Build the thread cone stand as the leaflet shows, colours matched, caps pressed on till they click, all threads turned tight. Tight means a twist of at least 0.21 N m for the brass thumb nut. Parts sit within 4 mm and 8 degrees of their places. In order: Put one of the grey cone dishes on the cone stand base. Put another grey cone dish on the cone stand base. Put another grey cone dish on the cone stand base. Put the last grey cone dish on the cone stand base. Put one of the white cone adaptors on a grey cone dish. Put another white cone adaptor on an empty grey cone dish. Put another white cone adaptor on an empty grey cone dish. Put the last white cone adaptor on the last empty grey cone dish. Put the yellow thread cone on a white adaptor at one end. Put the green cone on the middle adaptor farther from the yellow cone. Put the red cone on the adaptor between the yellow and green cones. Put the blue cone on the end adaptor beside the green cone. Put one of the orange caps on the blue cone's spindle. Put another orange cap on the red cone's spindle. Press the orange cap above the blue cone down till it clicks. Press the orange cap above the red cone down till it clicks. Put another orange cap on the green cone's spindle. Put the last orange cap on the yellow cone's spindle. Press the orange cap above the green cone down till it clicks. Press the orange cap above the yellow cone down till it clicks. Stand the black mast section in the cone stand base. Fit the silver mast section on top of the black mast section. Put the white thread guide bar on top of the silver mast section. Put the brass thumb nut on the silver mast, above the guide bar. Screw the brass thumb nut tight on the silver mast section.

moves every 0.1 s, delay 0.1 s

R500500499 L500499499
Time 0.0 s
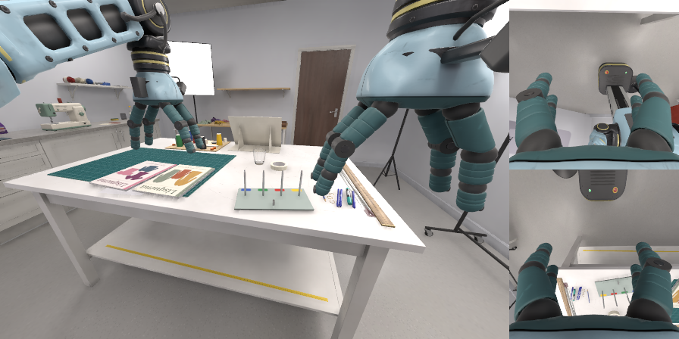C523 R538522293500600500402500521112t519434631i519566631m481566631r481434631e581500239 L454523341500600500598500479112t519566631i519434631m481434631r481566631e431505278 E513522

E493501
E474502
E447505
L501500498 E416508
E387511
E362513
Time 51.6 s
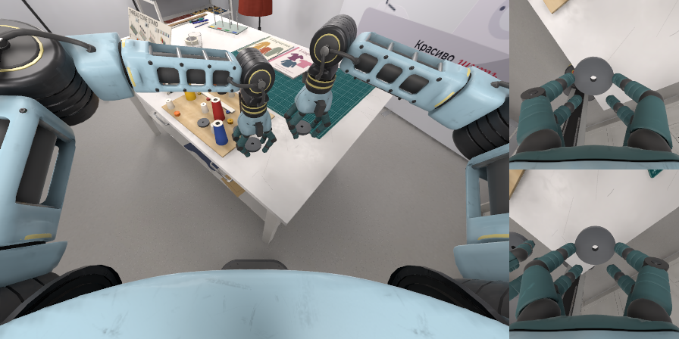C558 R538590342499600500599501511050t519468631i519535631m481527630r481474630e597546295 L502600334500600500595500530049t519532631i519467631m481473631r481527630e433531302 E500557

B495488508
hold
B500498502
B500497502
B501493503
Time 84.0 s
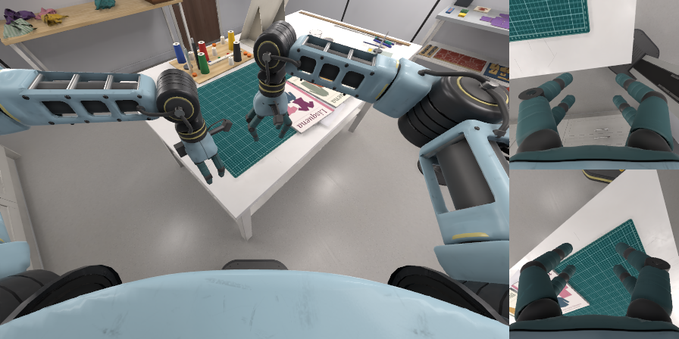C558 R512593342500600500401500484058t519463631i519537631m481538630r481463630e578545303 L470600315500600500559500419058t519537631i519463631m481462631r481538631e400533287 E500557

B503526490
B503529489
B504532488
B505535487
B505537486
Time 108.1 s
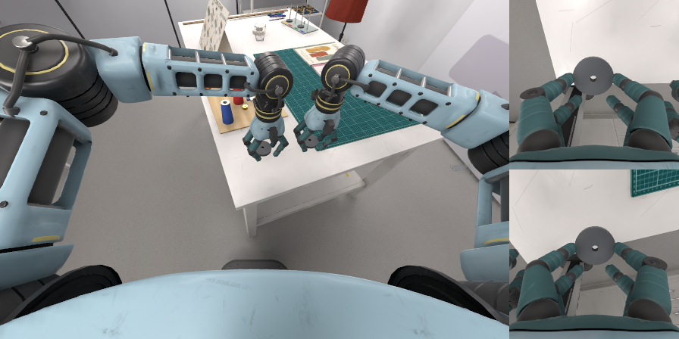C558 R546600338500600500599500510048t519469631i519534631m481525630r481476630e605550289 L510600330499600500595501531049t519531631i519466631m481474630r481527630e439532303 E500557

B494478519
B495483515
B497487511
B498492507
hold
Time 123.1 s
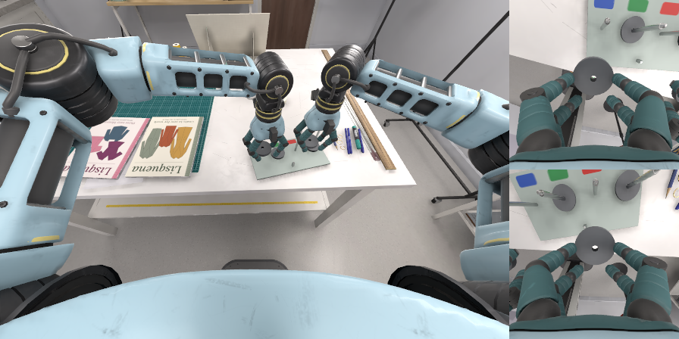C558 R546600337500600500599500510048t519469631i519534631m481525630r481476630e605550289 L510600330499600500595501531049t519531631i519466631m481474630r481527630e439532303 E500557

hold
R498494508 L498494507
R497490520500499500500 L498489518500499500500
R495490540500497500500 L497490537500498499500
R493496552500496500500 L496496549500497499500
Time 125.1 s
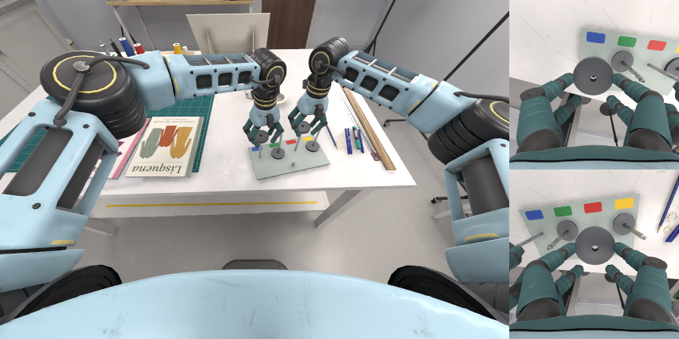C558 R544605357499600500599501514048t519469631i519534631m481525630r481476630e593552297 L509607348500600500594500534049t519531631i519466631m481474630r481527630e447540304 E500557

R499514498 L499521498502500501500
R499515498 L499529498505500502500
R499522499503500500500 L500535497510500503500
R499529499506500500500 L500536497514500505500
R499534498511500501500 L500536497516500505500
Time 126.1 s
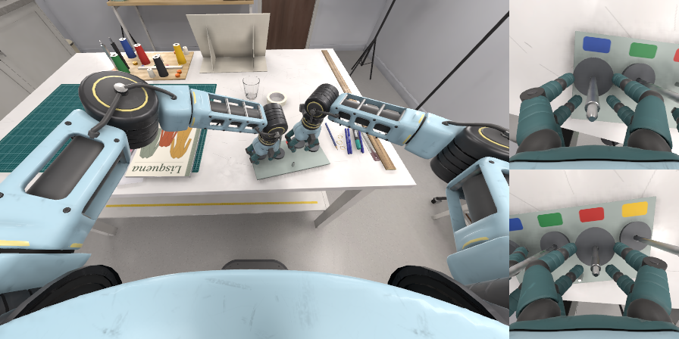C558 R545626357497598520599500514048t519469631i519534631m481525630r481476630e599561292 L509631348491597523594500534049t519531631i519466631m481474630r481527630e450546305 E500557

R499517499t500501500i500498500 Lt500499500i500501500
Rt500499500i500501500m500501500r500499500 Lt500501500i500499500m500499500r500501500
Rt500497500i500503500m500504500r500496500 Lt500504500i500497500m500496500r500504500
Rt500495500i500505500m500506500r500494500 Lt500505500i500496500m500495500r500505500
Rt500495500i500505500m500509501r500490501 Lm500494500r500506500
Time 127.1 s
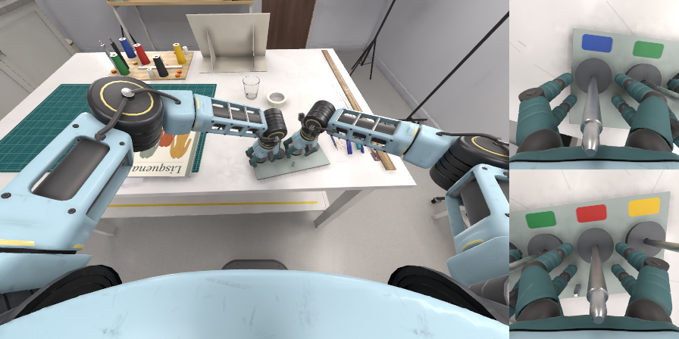C558 R545633357496597525599500514057t519464631i519536631m481536631r481465631e600564291 L509633347491597523594500534056t519536631i519464631m481465631r481536631e451548305 E500557

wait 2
R499485499 L499485499
R499469499498500500500 L499468499499501499500
R499449500492500499500 L499446500493501496500
R499435500485500497500 L497432501485500494500t500494500i500506500m500506500r500494500
R498425501481500497500 L494425502481499493500t500488500i500512500m500512500r500488500
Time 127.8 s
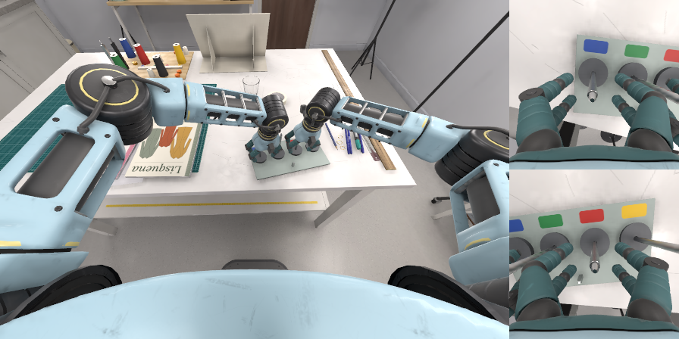C558 R545623357497598520599500514056t519464631i519536631m481536631r481464631e601560291 L509622348493598519594500534056t519536631i519464631m481464631r481536631e448543305 E500557

R495423499481498497500t500506500i500494500m500494500r500506500 L487427504482495493500t500488500i500512500m500512500r500488500e490479497
R482435487486492498500t500512500i500488500m500488500r500512500 L468447509488480494500t500489500i500512500m500512500r500488500
R467450472493484498500t500512500i500488500m500488500r500512500e482477510 L446471514494465496500t500497499i500505499m500505499r500494499
R453471459497477499500t500512500i500488500m500488500r500512500e486485507 L429490518498453498500t500489497i500517495m500517495r500483495
R444486452499473499500t500504499i500494499m500494499r500506499 L422498519499449500500t500497499i500505499m500505499r500494498
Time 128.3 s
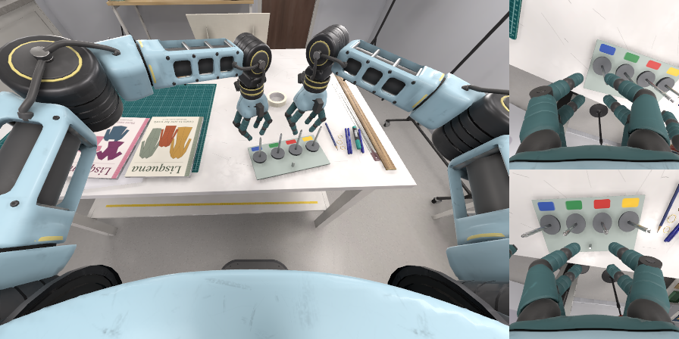C558 R538596352499600501597500525035t519475631i519526631m481526631r481474631e593549297 L497599351501600501582499557027t519522631i519478631m481479631r481521631e439535303 E500557

R440496449499471499500t500512496i500482494m500483494r500517494 L420501520499448500500t500489497i500516495m500516495r500483494
R439499448499470500500t500504499i500494499m500495499r500505499 L421502521499449500500t500500501i500501501m500501501r500498501
R439500448499469500500t500511497i500484494m500485495r500515495 L422502521500449500500t500503502i500495503m500494503r500506503
R439500448499469501500t500499501i500499501m500500501r500500501 L425502519500451501500
R439500447500469501500t500496502i500506503m500506503r500494503 L436501516500458501500i500493502m500493502
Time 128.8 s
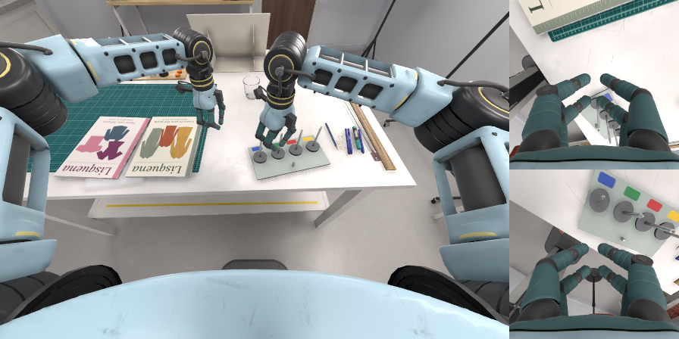C558 R514594331501600500578499563007t519487629i519510628m481511628r481489628e585547301 L465600360501600500521499598015t519517630i519486630m481486630r481514630e420534299 E500557

R439500447500470501500i500510504 L451500511500468501500
R440501448500470500500 L471500507500480501500t500501500r500502500
R444504451499471500500
R459513463499478501500
R476521477499487501500 L501499499
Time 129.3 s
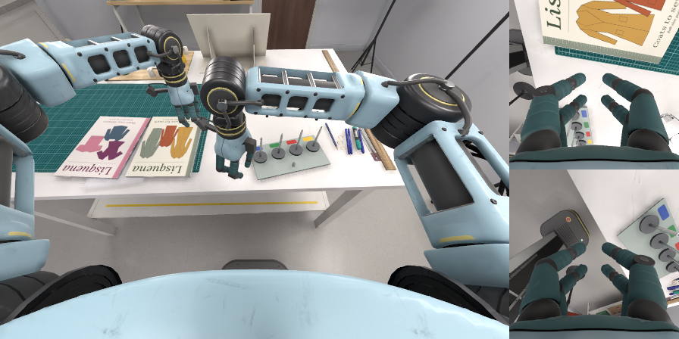C558 R489595310501600500544499590021t519481631i519519631m481519631r481482631e567546305 L449601365501600500484500599022t519519631i519481631m481481631r481519631e414535297 E500557

R490519489
hold
hold
R501501499
hold
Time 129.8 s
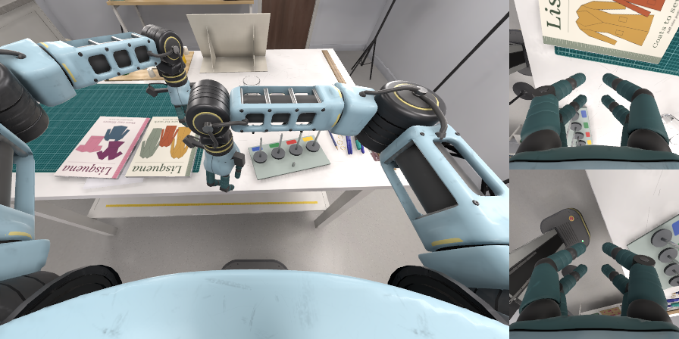C558 R484600306500600500537500593021t519481631i519519631m481519631r481481631e561549305 L449601365500600500484500599022t519519631i519481631m481481631r481519631e414535297 E500557

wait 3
R503500499 L503499498
hold
hold
R502499499
hold
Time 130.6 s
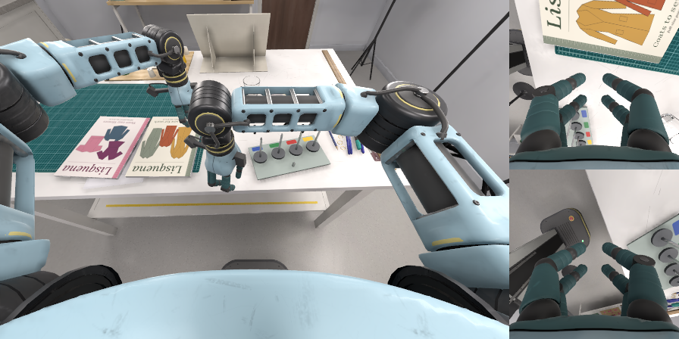C558 R485600307500600500537500593021t519481631i519519631m481519631r481481631e561549305 L449600365500600500484500599022t519519631i519481631m481481631r481519631e414535297 E500557

L501499499
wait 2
B499502499
B499505498
R500500499 B498508497
B497511497
B495515496
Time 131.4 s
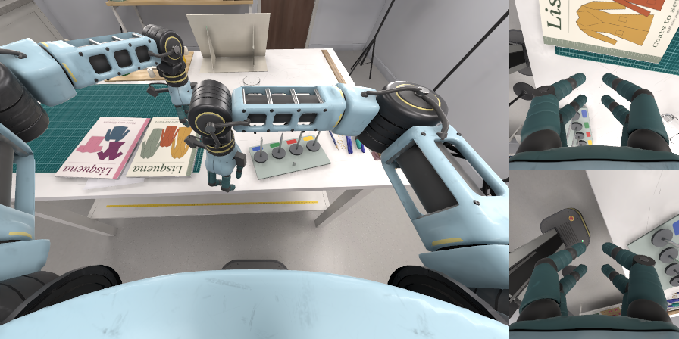C558 R485600307500600500537500593021t519481631i519519631m481519631r481481631e561549305 L449600365500600500484500599022t519519631i519481631m481481631r481519631e414535297 E500557

B494518494
B494521493
B493523492
B492526491
B492529490
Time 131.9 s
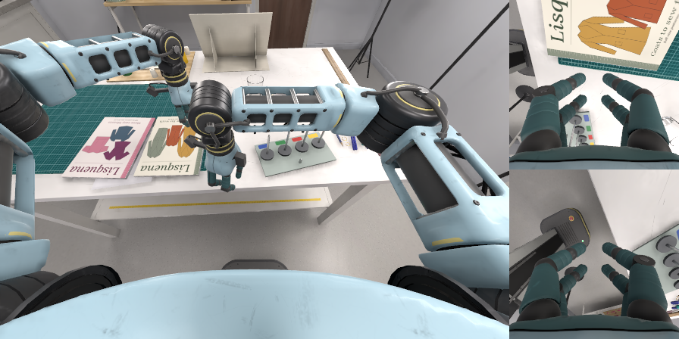C558 R485600307500600500537500593021t519481631i519519631m481519631r481481631e561549305 L449600365500600500484500599022t519519631i519481631m481481631r481519631e414535297 E500557

B491532490
B490535489
B489538488
B488540487
B487542486
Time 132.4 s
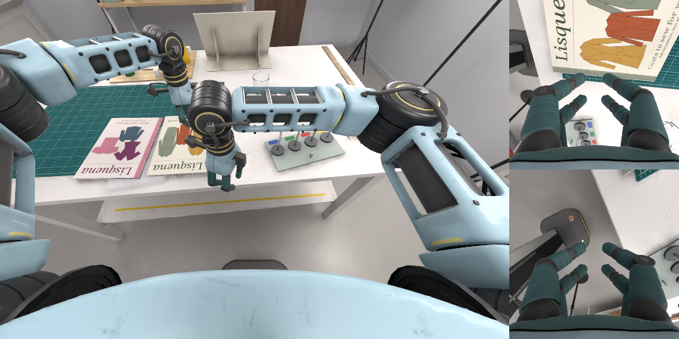C558 R485600307500600500537500593021t519481631i519519631m481519631r481481631e561549305 L449600365500600500484500599022t519519631i519481631m481481631r481519631e414535297 E500557

B487545485
B487548484
B486550484
B485552483
B485554483
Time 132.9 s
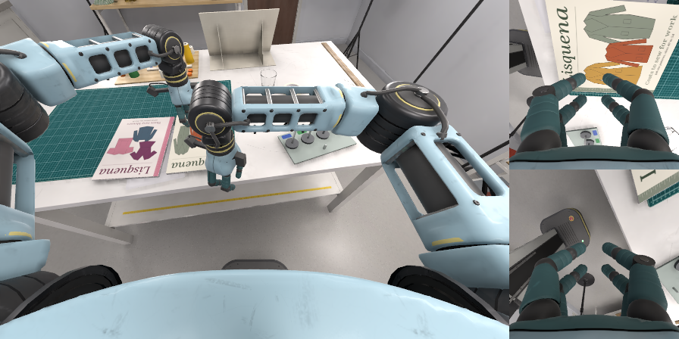C558 R485600307500600500537500593021t519481631i519519631m481519631r481481631e561549305 L449600365500600500484500599022t519519631i519481631m481481631r481519631e414535297 E500557

B484556482
B483558481
B483559480
B483561480
B482563480
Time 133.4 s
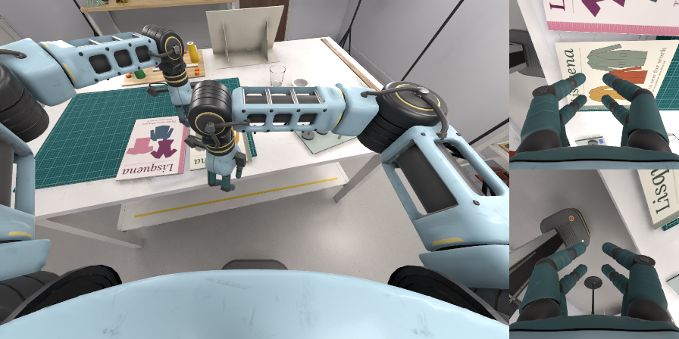C558 R485600307500600500537500593021t519481631i519519631m481519631r481481631e561549305 L449600365500600500484500599022t519519631i519481631m481481631r481519631e414535297 E500557

B482564479
B482565478
B481567478
B481568478
B481569478
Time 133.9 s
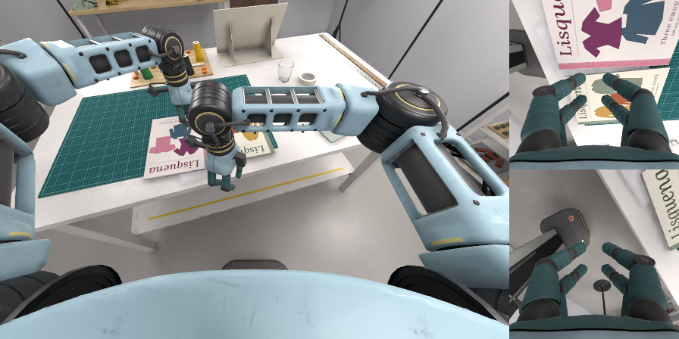C558 R485600307500600500537500593021t519481631i519519631m481519631r481481631e561549305 L449600365500600500484500599022t519519631i519481631m481481631r481519631e414535297 E500557

B481569477
B480570477
B480571477
B480571477
B480571477
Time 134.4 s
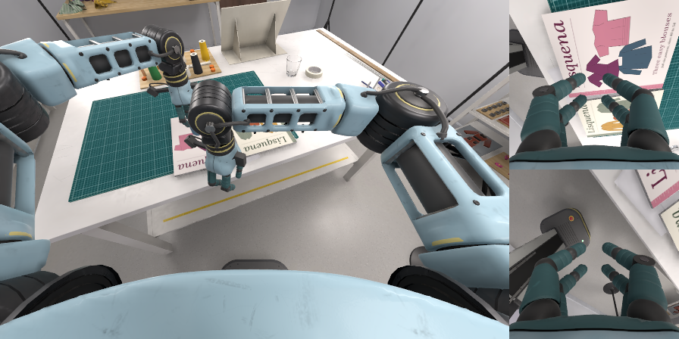C558 R485600307500600500537500593021t519481631i519519631m481519631r481481631e561549305 L449600365500600500484500599022t519519631i519481631m481481631r481519631e414535297 E500557

B480571477
B480571476
B481571476
B481571477
B480570477
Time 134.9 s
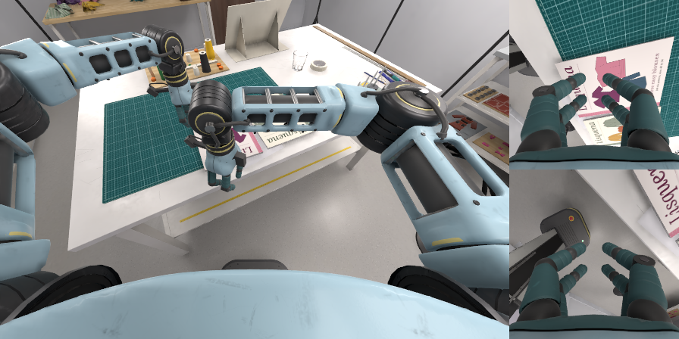C558 R485600307500600500537500593021t519481631i519519631m481519631r481481631e561549305 L449600365500600500484500599022t519519631i519481631m481481631r481519631e414535297 E500557

B480569477
B481569478
B481568478
B481567478
B481566478
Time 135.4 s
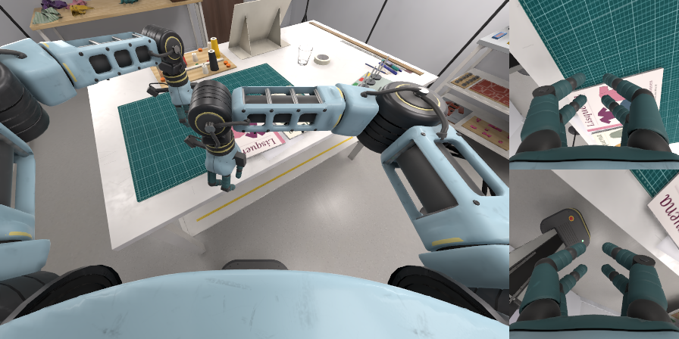C558 R485600307500600500537500593021t519481631i519519631m481519631r481481631e561549305 L449600365500600500484500599022t519519631i519481631m481481631r481519631e414535297 E500557

B482565479
B482563479
B483562480
B483560480
B483559481
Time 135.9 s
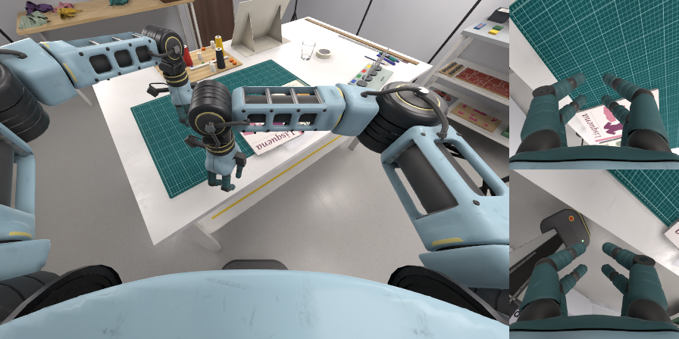C558 R485600307500600500537500593021t519481631i519519631m481519631r481481631e561549305 L449600365500600500484500599022t519519631i519481631m481481631r481519631e414535297 E500557

B484557482
B485555482
B485552482
B485550483
B486548485
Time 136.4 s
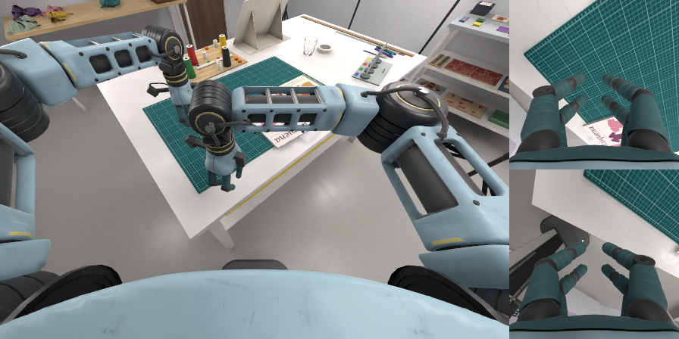C558 R485600307500600500537500593021t519481631i519519631m481519631r481481631e562549305 L450600365500600500484500599022t519519631i519481631m481481631r481519631e415535297 E500557

B487546485
B488544486
B488541486
B489538487
B489536488
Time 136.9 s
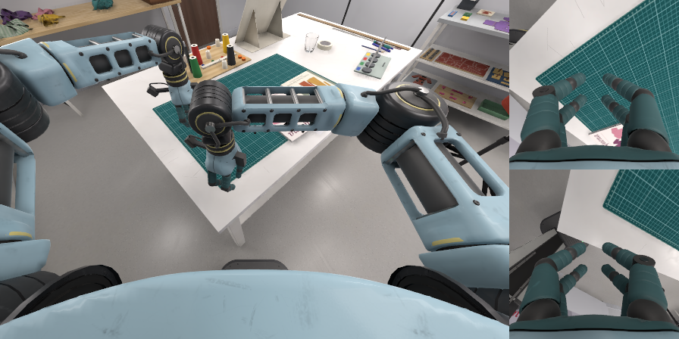C558 R485600307500600500537500593021t519481631i519519631m481519631r481481631e562549305 L450600365500600500484500599022t519519631i519481631m481481631r481519631e415535297 E500557

B490533490
B491530490
B492527491
B493525492
B494522493
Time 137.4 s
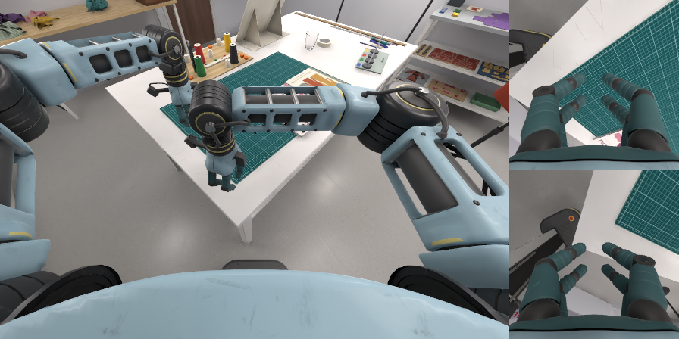C558 R485600307500600500537500593021t519481631i519519631m481519631r481481631e562549305 L450600365500600500484500599022t519519631i519481631m481481631r481519631e415535297 E500557

B495518494
B495515495
B496512496
B497510497
B498506498
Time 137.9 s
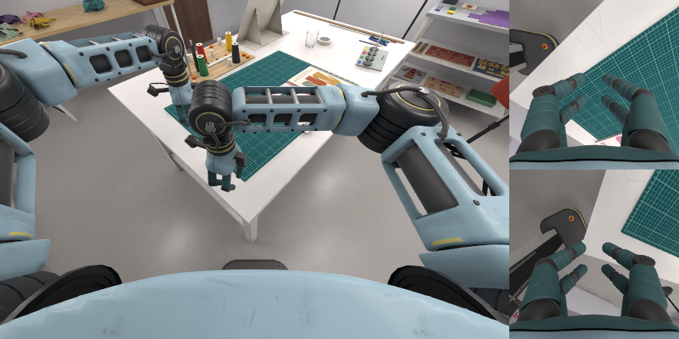C558 R485600307500600500537500593021t519481631i519519631m481519631r481481631e561549305 L450600365500600500484500599022t519519631i519481631m481481631r481519631e414535297 E500557

B499503499
B500502499
B501503499
B502505498
B502509497
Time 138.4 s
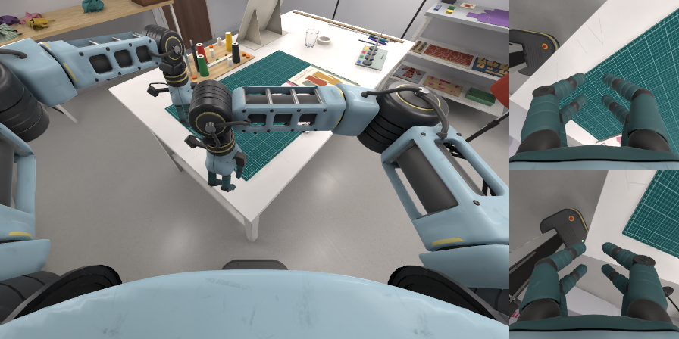C558 R485600307500600500537500593021t519481631i519519631m481519631r481481631e561549305 L449600365500600500484500599022t519519631i519481631m481481631r481519631e414535297 E500557

B503512496
B503515495
B504517494
B505520493
B506523493
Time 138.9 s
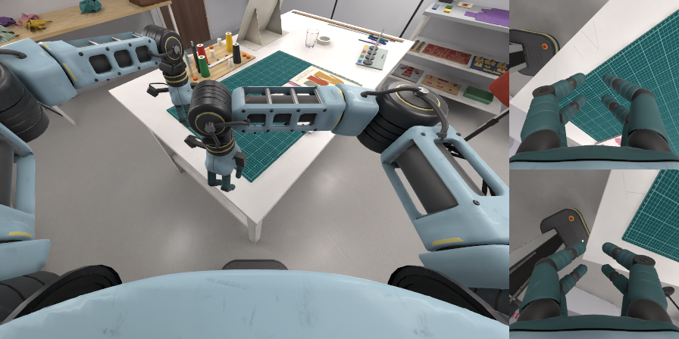C558 R485600307500600500537500593021t519481631i519519631m481519631r481481631e561549305 L449600365500600500484500599022t519519631i519481631m481481631r481519631e414535297 E500557

B506526492
B507529490
B508531489
B509534489
B509536488
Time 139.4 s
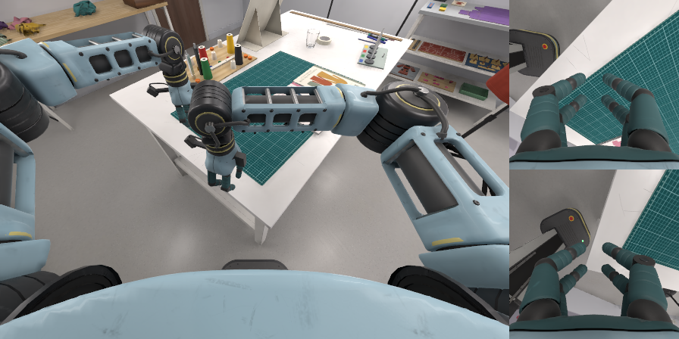C558 R485600307500600500537500593021t519481631i519519631m481519631r481481631e560549306 L449600365500600500484500599022t519519631i519481631m481481631r481519631e412535298 E500557

B510539487
B510541486
B511543486
B512545485
B512548484
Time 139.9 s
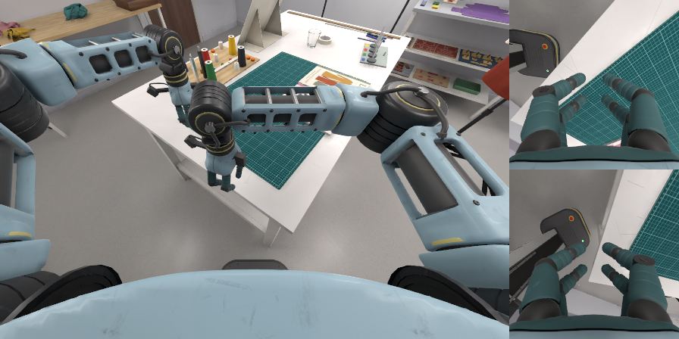C558 R485600307500600500537500593021t519481631i519519631m481519631r481481631e561549305 L449600365500600500484500599022t519519631i519481631m481481631r481519631e414535297 E500557

B513550483
B513552483
B514554482
B514556481
B515558481
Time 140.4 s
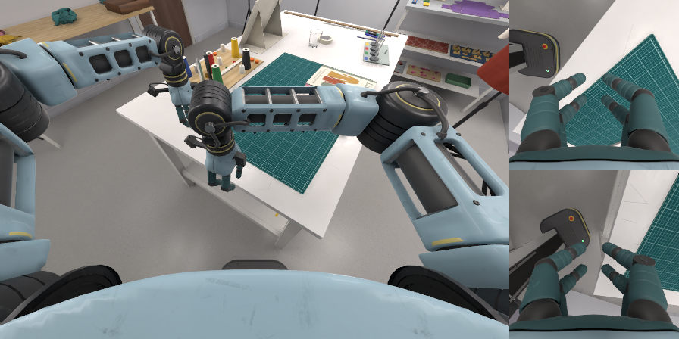C558 R485600307500600500537500593021t519481631i519519631m481519631r481481631e559549306 L449600365500600500484500599022t519519631i519481631m481481631r481519631e411535298 E500557

B515559481
B516561480
B516562479
B517564478
B517565478
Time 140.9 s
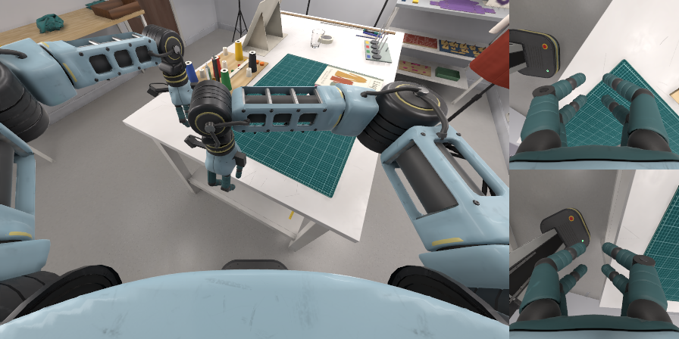C558 R485600307500600500537500593021t519481631i519519631m481519631r481481631e561549305 L449600365500600500484500599022t519519631i519481631m481481631r481519631e414535297 E500557

B517566478
B517566478
B518567478
B518568477
B518569477
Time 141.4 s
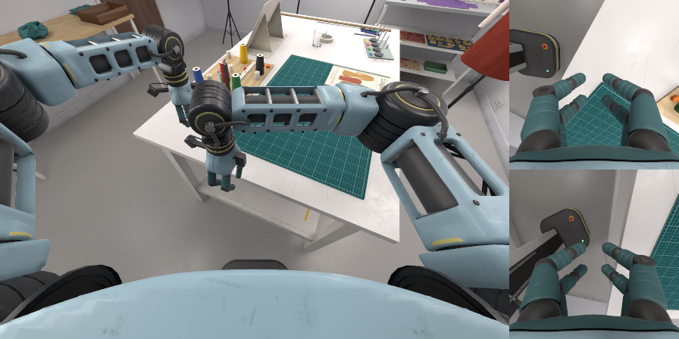C558 R485600307500600500537500593021t519481631i519519631m481519631r481481631e561549305 L449600365500600500484500599022t519519631i519481631m481481631r481519631e414535297 E500557

B518570477
B519571477
B519571476
B518570476
B518570476
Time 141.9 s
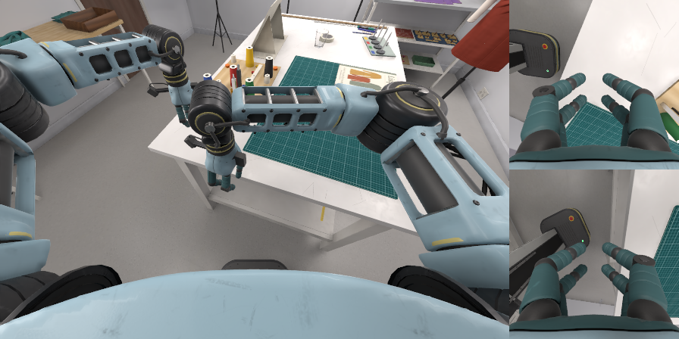C558 R485600307500600500537500593021t519481631i519519631m481519631r481481631e561549305 L449600365500600500484500599022t519519631i519481631m481481631r481519631e414535297 E500557

B519570476
B519570477
B518570477
B518570477
B518569477
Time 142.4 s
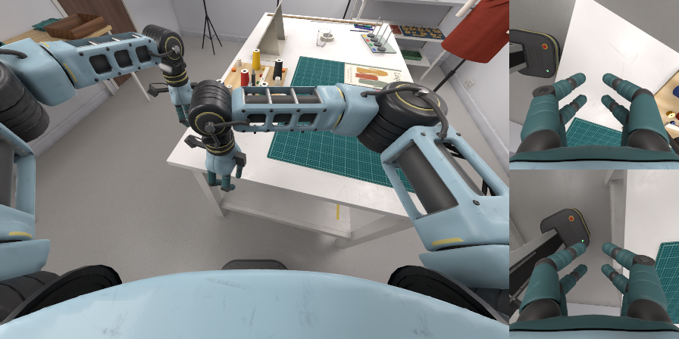C558 R485600307500600500537500593021t519481631i519519631m481519631r481481631e561549305 L449600365500600500484500599022t519519631i519481631m481481631r481519631e414535297 E500557

B518568477
B518568477
B518567477
B517566478
B516564479
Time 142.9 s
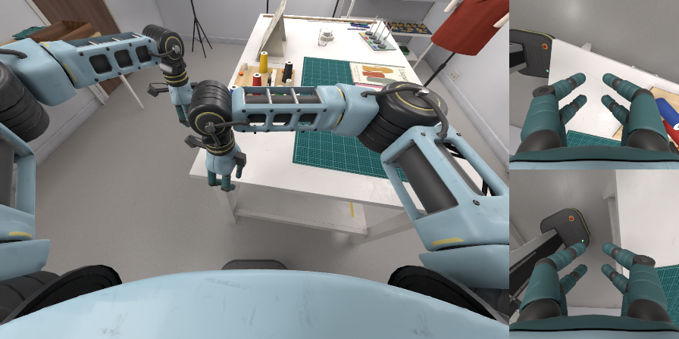C558 R485600307500600500537500593021t519481631i519519631m481519631r481481631e561549305 L449600365500600500484500599022t519519631i519481631m481481631r481519631e414535297 E500557

B516563479
B516562479
B516561480
B515559480
B515557481
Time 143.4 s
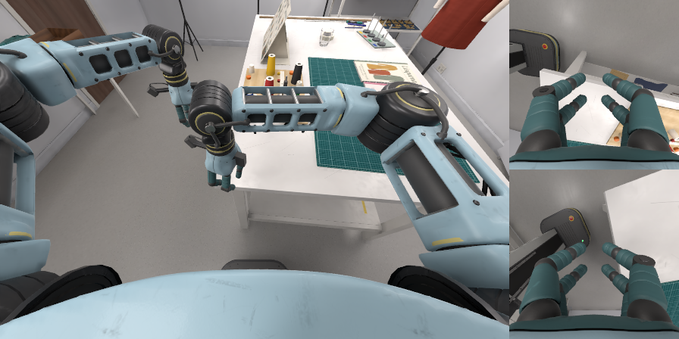C558 R485600307500600500537500593021t519481631i519519631m481519631r481481631e559549305 L449600365500600500484500599022t519519631i519481631m481481631r481519631e412535298 E500557

B514555481
B514554482
B513552483
B513550484
B512547484
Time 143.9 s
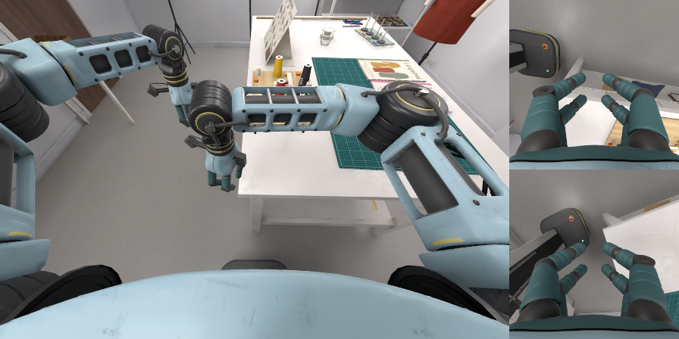C558 R485600307500600500537500593021t519481631i519519631m481519631r481481631e561549305 L449600365500600500484500599022t519519631i519481631m481481631r481519631e414535297 E500557

B512545485
B511543486
B510541486
B510539487
B509536488
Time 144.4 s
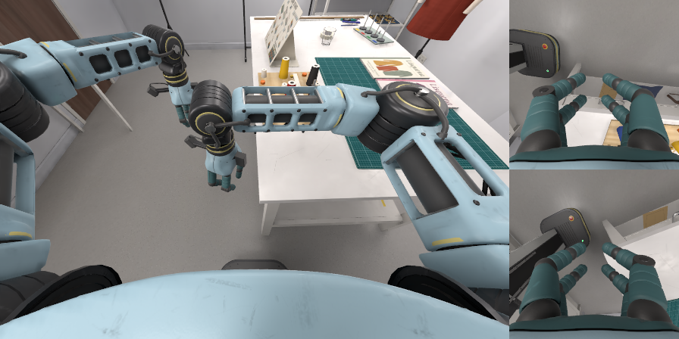C558 R485600307500600500537500593021t519481631i519519631m481519631r481481631e562549305 L450600365500600500484500599022t519519631i519481631m481481631r481519631e414535297 E500557

B508533489
B507530490
B507528491
B507526491
B506523492
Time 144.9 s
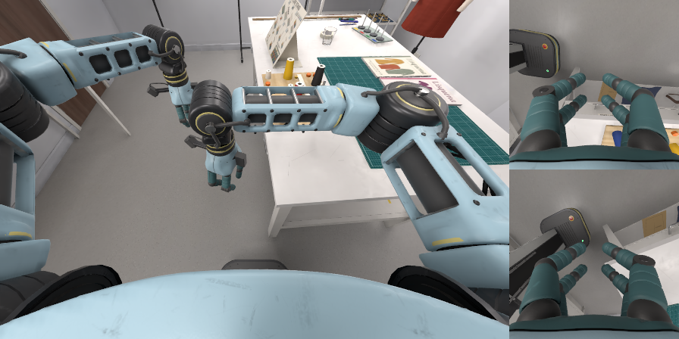C558 R485600307500600500537500593021t519481631i519519631m481519631r481481631e562549305 L450600365500600500484500599022t519519631i519481631m481481631r481519631e414535297 E500557

B505520493
B504517495
B503514495
B503511496
B502508497
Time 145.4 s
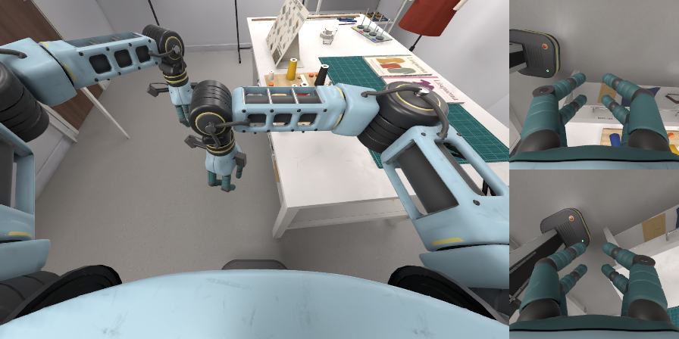C558 R485600307500600500537500593021t519481631i519519631m481519631r481481631e562549305 L450600365500600500484500599022t519519631i519481631m481481631r481519631e415535297 E500557

B501505499
hold
B502502498
B504505493
B507510488
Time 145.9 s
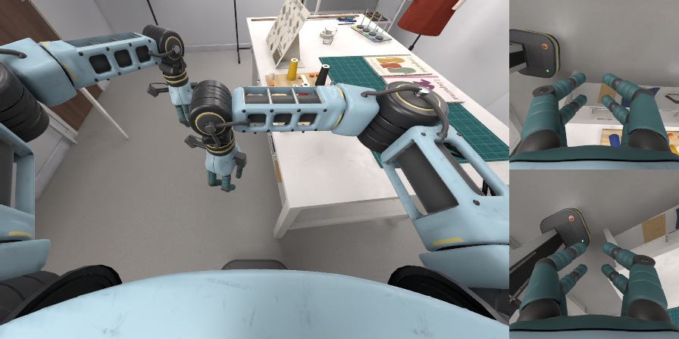C558 R485600307500600500537500593021t519481631i519519631m481519631r481481631e561549305 L449600365500600500484500599022t519519631i519481631m481481631r481519631e414535297 E500557

B510515483
B513519478
B516523472
B519527467
B523531462
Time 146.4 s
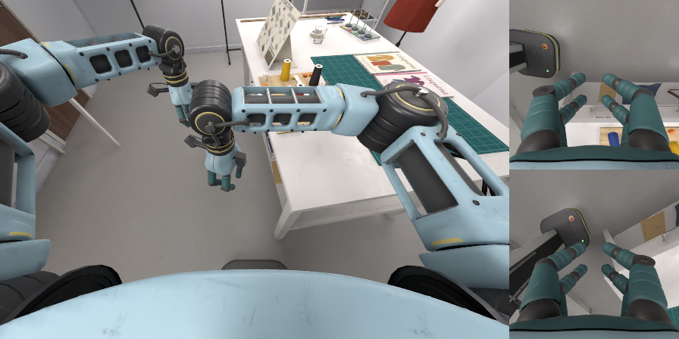C558 R485600307500600500537500593021t519481631i519519631m481519631r481481631e561549305 L449600365500600500484500599022t519519631i519481631m481481631r481519631e414535297 E500557

B526534458
B528538454
B530541450
B533544446
B536547442
